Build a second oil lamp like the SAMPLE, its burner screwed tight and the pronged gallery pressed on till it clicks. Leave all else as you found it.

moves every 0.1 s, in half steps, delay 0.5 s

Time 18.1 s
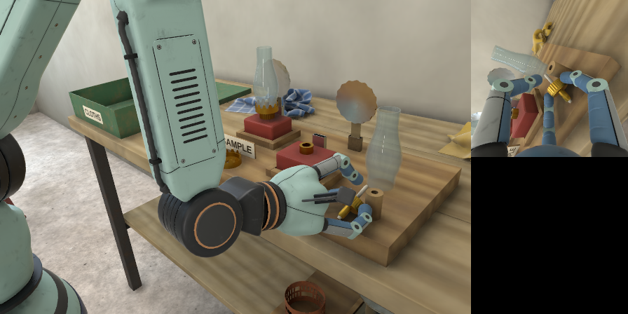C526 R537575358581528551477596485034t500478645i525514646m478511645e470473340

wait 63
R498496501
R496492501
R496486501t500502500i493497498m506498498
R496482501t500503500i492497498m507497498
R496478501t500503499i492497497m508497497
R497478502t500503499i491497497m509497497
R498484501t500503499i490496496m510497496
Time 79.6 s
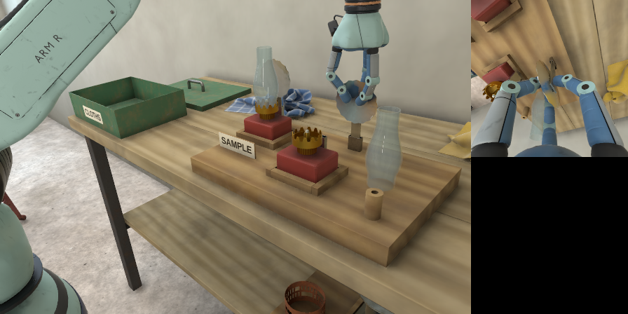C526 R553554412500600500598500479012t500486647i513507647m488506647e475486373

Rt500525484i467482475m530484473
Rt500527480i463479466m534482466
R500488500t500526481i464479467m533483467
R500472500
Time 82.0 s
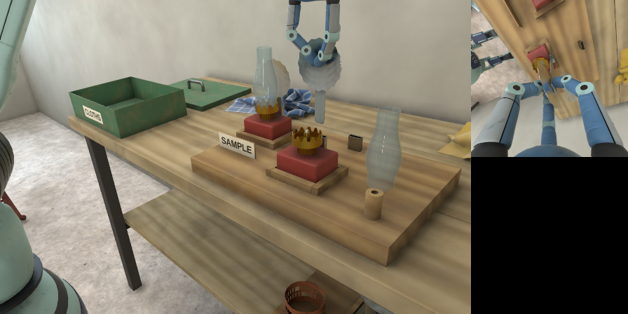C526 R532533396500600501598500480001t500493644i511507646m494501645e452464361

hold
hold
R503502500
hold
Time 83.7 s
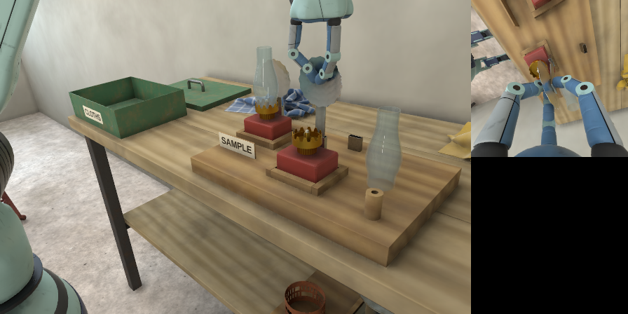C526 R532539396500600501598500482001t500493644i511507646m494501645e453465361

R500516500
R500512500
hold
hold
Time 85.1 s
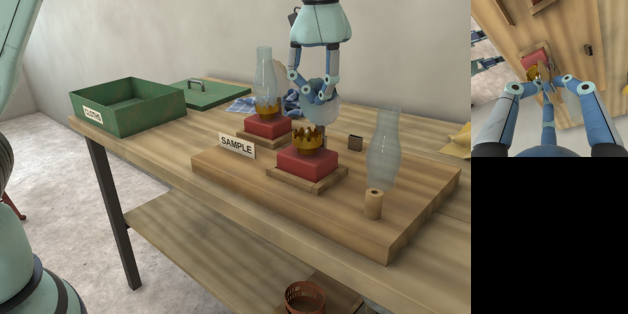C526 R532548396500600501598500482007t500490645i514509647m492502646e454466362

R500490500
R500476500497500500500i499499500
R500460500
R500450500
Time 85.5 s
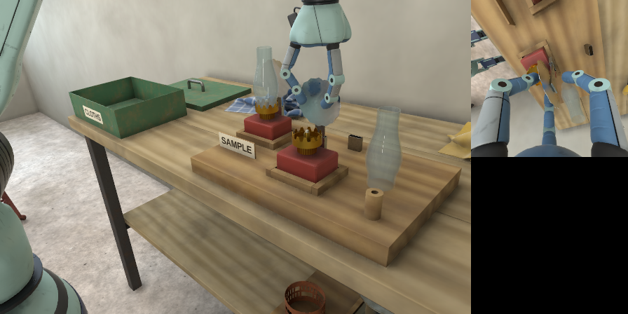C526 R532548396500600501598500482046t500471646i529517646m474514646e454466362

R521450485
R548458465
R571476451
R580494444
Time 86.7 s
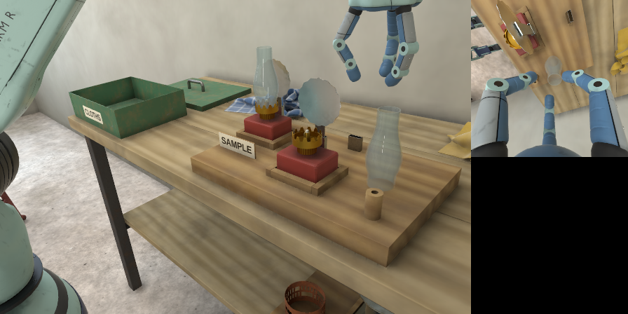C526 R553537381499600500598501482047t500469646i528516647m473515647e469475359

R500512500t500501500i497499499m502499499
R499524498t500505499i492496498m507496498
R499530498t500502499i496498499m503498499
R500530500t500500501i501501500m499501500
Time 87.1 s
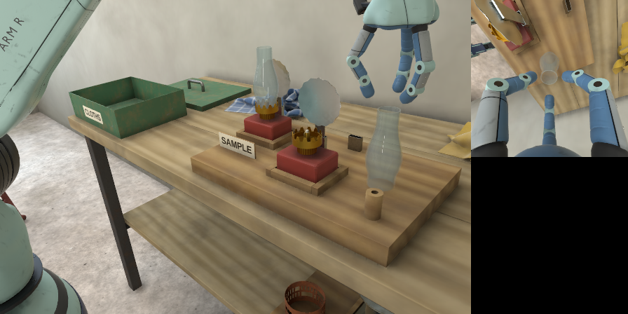C526 R556542379500600500598500482047t500469646i528516647m473515647e471477359

R500528500t500498501m497502501
R500522500
R500516500
R500510500
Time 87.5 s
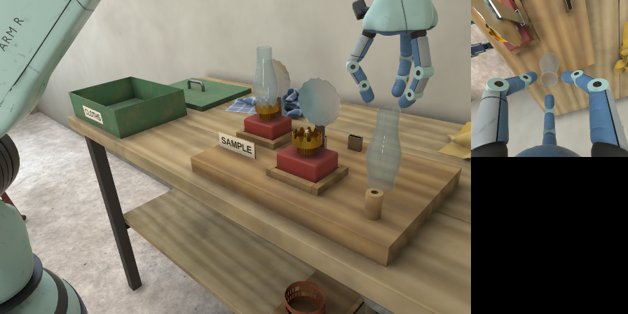C526 R556545379500600500598500482039t500471646i523514646m477513646e471477359

hold
hold
hold
Rt500505500i497498501m504498501
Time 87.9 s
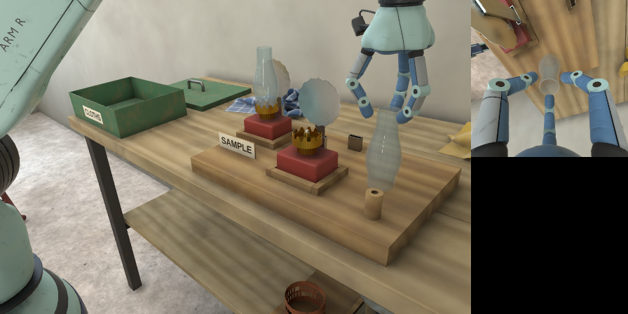C526 R556550378500600500598500482043t500470647i525515646m475515646e472477359

hold
Rt500505500i496497500m504497500
Rt500505500i495497500m505497500
Rt500505500i495497500m505497500
Rt500505500i495497500m505497500
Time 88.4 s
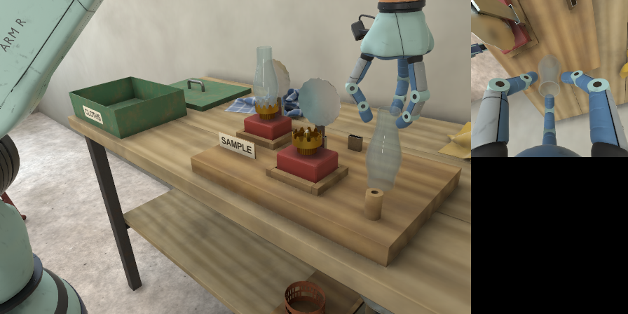C526 R556552378500600500598500482044t500470647i526515646m474515646e472477359

Rt500502499i498499499m503498499
Rt500507497i492495496m509495495
Rt500511495i486492493m515491492
Rt500514494i483490491m518489490
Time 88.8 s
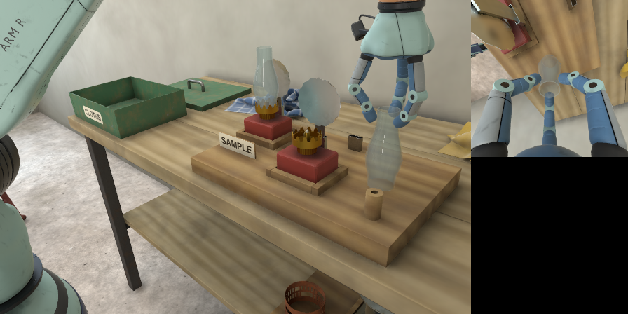C526 R556551378500600500598500482032t500477647i521512647m479512647e472477359

R498488501t500514494m517490491
R500464500t500512495i486493493m514491493
R492440499500496500500t500509496i488494495m512493495
R475426496500486500500
R451428494500476500500t500511495i487493493m513491493
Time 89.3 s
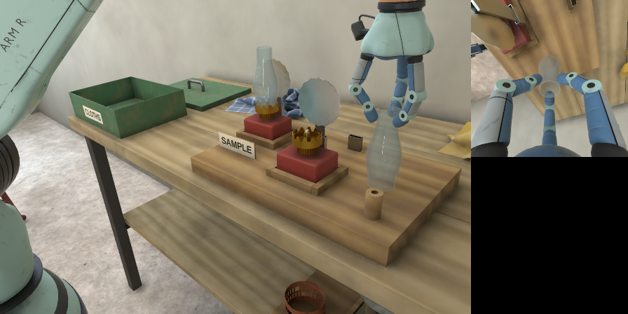C526 R556552379500600500598500482028t500478647i519511647m481511647e472477359

R426440490500470500500t500512495i485492493m515490492
R409452494501466502500t500513494i484491491m517489490
R405458505501464502500i484491492m517490491
R419464524498464501500
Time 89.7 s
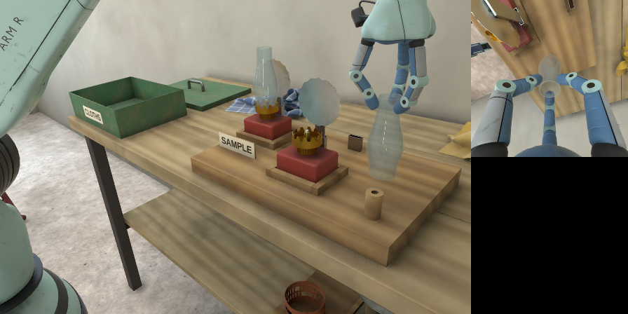C526 R554542378500600500599500484028t500478647i519511647m481511647e469474358

R440472546498464501500
R460484554500468503500
R477496544500474503500
R488504528501482502500
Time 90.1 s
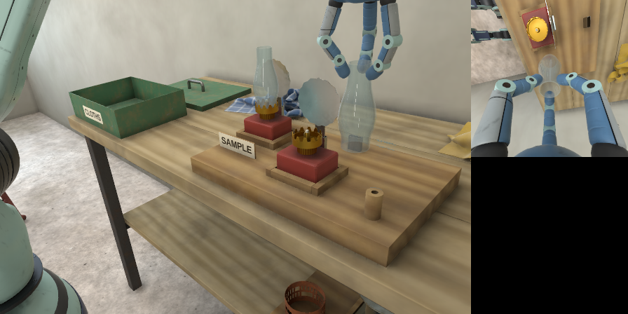C526 R537530377501600501600499508027t500479646i519511646m481511647e451462356

R497504512
R500500503
hold
hold
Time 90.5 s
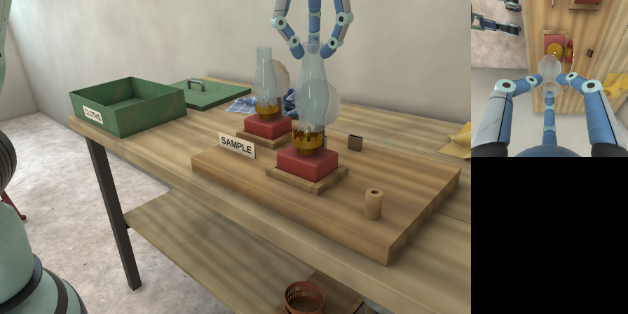C526 R525525386500600500595500533027t500479646i519511646m481511647e444459356

R505502504
R509508509498500501500
R509512509
R505514506
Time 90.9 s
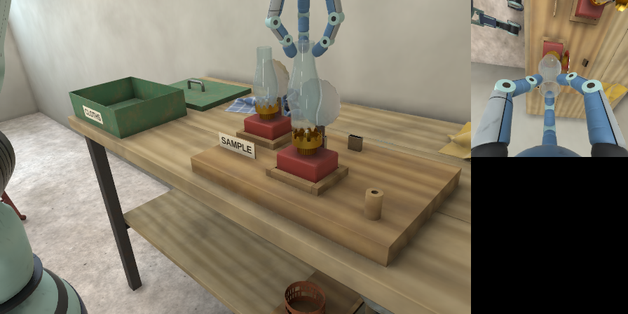C526 R524525389500600500593500538027t500479646i519511646m481511647e444459357

R502516503
R500516500
R500514500
R500512500
R500508500
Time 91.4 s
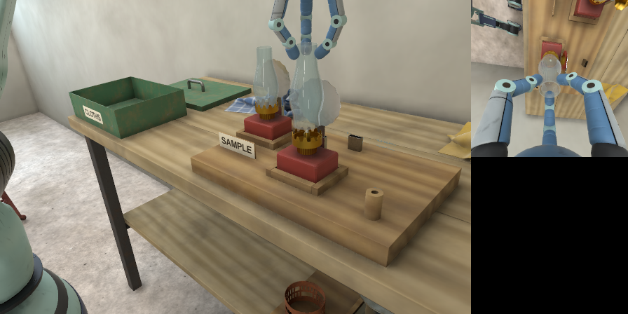C526 R526527390499600500593501538027t500479646i519511646m481511647e446461358

hold
R500500500
hold
R500502500
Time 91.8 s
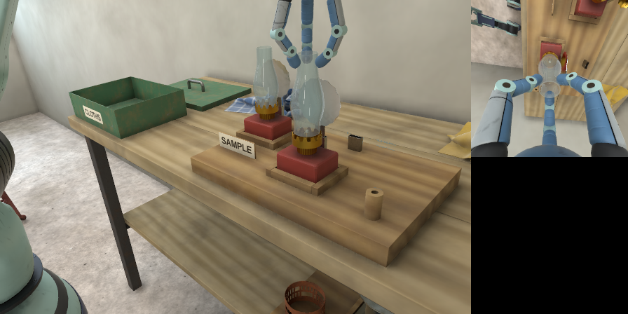C526 R526530390499600500593501538027t500479646i519511646m481511647e447461358

R500506500
R500512500m516489491
R500514500
R500512500
R500508500
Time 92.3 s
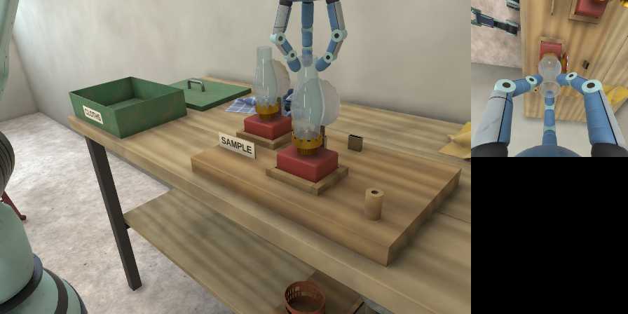C526 R526532391499600500593501538027t500479646i519511646m481511647e447461358

hold
hold
Rt500507497i492495496m508494496
Rt500500501i499500500m501500500
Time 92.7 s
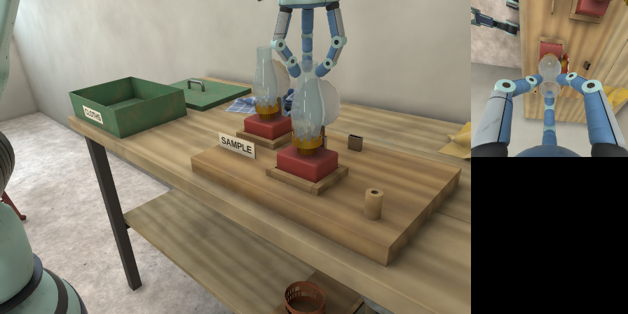C526 R526534391499600500593501538027t500479646i519511646m481511647e447461358

Rt500498500i502501500m498501500
Rt500496500i503502500m497502500
Rt500490499i509505500m491505500
Rt500488500i511506500m490506500
Rt500492500i508505500
Rm497502500
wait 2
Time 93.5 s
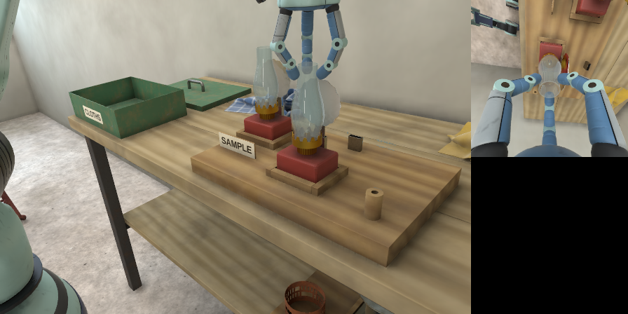C526 R526535391499600500593501538034t500475647i521512646m478512647e447461358

R500488500
R500470500
R487458489
R468454469
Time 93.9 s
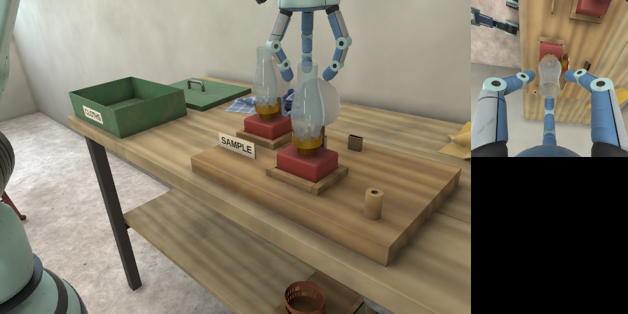C526 R526535391499600500593501538054t500465647i531518646m470517647e447461358

R448460449
R436474436
R431486432
R436494436
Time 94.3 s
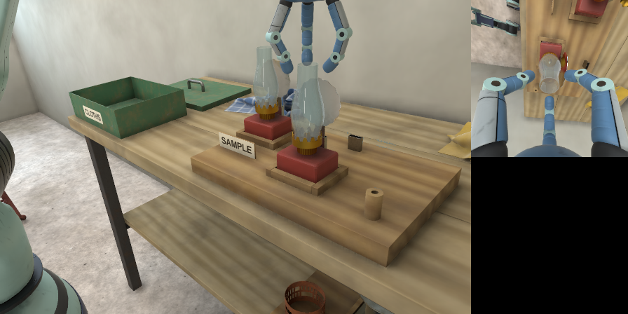C526 R526531390499600500593501538054t500465647i531518646m470517647e447461358

R447498447
R462500461
R475500476
R490500490
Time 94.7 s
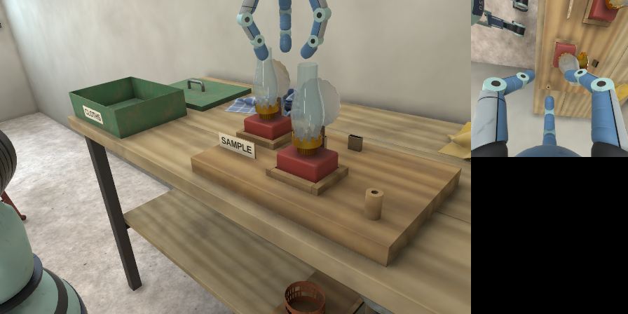C526 R512523377500600500593500538054t500465647i531518646m470517647e430454351

hold
hold
hold
hold
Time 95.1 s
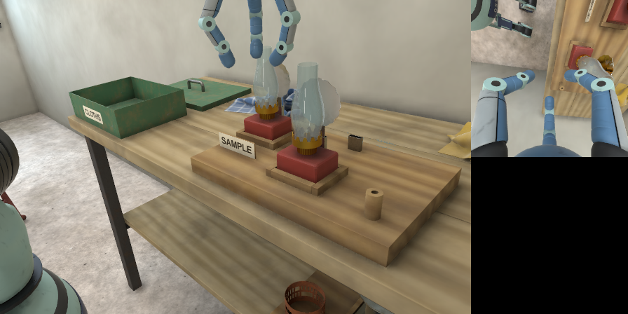C526 R503523368500600500593500538054t500465647i531518646m470517647e419452348

hold
hold
hold
hold
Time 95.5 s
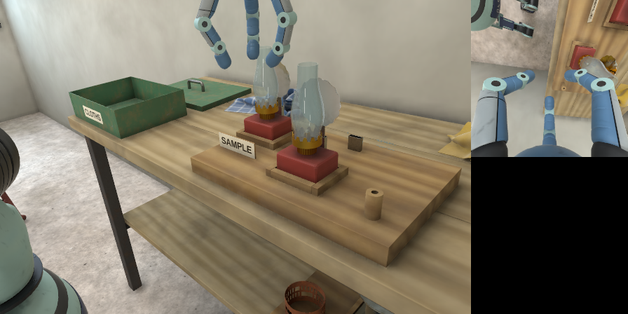C526 R503523368499600500593501538054t500465647i531518646m470517647e419452349

hold
hold
hold
hold
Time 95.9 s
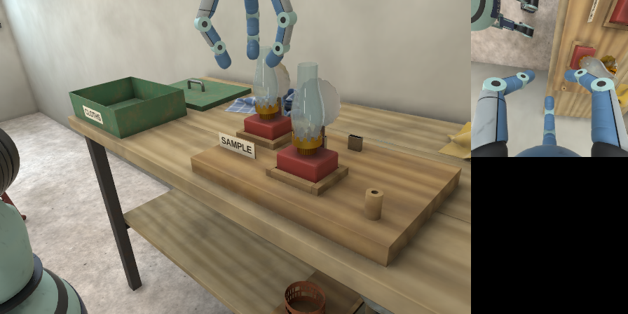C526 R503523368499600500593501538054t500465647i531518646m470517647e419452349

hold
hold
hold
hold
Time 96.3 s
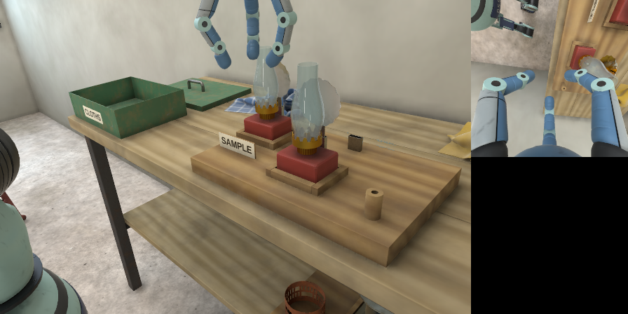C526 R503523368499600500593501538054t500465647i531518646m470517647e419452349

done
